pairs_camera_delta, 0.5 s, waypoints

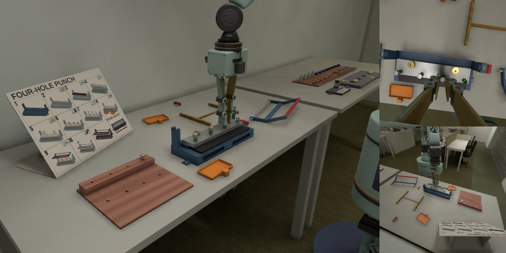R 127 -32 1074, 0 92 39, 70 -28 66, 15. Base. Camera 486, 0 -92 -39

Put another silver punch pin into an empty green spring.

position x=+0 y=-2 z=-1 rotation rx=+0.0 ry=+1.0 rz=+0.5 grip=+10
